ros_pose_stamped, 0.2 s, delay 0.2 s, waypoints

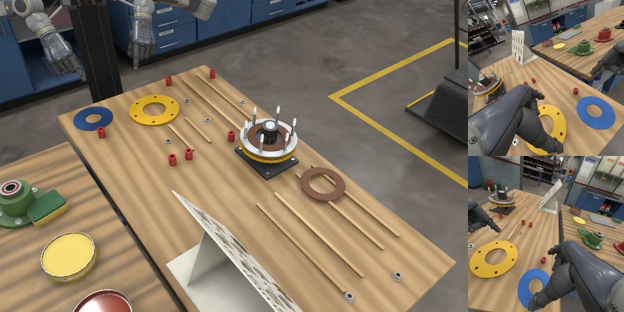R 489 -77 192, -2 38 -93, 100 8 2, 70, tips 15 -11 123, 15 104 124, 6 44 74, -10 40 66, -21 38 60. L 480 99 193, 2 -36 -93, -100 -1 -2, 67, tips 15 9 123, 15 -102 125, 6 -44 74, -10 -40 66, -21 -39 60. Base. Camera 1703 -28 896, -66 28 -70, 36 93 4
right_pose: {position: {x: 0.4889, y: -0.0768, z: 0.1924}, orientation: {x: -0.663, y: -0.724, z: -0.136, w: 0.136}}
right_gripper: {position: 0.0699}
right_thumb: {thumb_x: 0.0150, thumb_y: -0.0111, thumb_z: 0.1234}
right_index: {index_x: 0.0151, index_y: 0.1039, index_z: 0.1243}
right_middle: {middle_x: 0.0064, middle_y: 0.0438, middle_z: 0.0743}
right_ring: {ring_x: -0.0097, ring_y: 0.0399, ring_z: 0.0658}
right_little: {little_x: -0.0212, little_y: 0.0384, little_z: 0.0601}
left_pose: {position: {x: 0.4797, y: 0.0994, z: 0.1932}, orientation: {x: 0.697, y: -0.694, z: 0.135, w: 0.122}}
left_gripper: {position: 0.0669}
left_thumb: {thumb_x: 0.0152, thumb_y: 0.0091, thumb_z: 0.1234}
left_index: {index_x: 0.0148, index_y: -0.1018, index_z: 0.1249}
left_middle: {middle_x: 0.0062, middle_y: -0.0438, middle_z: 0.0740}
left_ring: {ring_x: -0.0099, ring_y: -0.0399, ring_z: 0.0660}
left_little: {little_x: -0.0214, little_y: -0.0387, little_z: 0.0596}
base: {forward: 0.0000, left: 0.0000, turn_left: 0.000}

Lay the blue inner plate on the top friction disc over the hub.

right_pose: {position: {x: 0.4887, y: -0.0835, z: 0.1906}, orientation: {x: -0.596, y: -0.789, z: -0.098, w: 0.113}}
right_gripper: {position: 0.0426}
right_thumb: {thumb_x: 0.0152, thumb_y: 0.0075, thumb_z: 0.1197}
right_index: {index_x: 0.0152, index_y: 0.0831, index_z: 0.1145}
right_middle: {middle_x: 0.0064, middle_y: 0.0437, middle_z: 0.0743}
right_ring: {ring_x: -0.0098, ring_y: 0.0400, ring_z: 0.0653}
right_little: {little_x: -0.0210, little_y: 0.0385, little_z: 0.0602}
left_pose: {position: {x: 0.4845, y: 0.0832, z: 0.1802}, orientation: {x: 0.626, y: -0.759, z: 0.121, w: 0.136}}
left_gripper: {position: 0.0343}
left_thumb: {thumb_x: 0.0162, thumb_y: -0.0157, thumb_z: 0.1065}
left_index: {index_x: 0.0148, index_y: -0.0824, index_z: 0.1129}
left_middle: {middle_x: 0.0060, middle_y: -0.0437, middle_z: 0.0745}
left_ring: {ring_x: -0.0099, ring_y: -0.0405, ring_z: 0.0661}
left_little: {little_x: -0.0208, little_y: -0.0380, little_z: 0.0593}
base: {forward: 0.0004, left: -0.0004, turn_left: 0.001}
